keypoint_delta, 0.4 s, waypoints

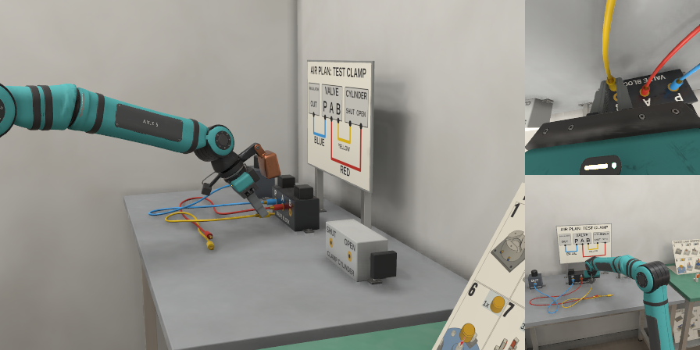R -10 406 1582, 53 84 15, -28 1 96, 14. Camera 461, 0 19 98, 100 2 0

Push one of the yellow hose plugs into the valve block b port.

R514500502496500514504500486
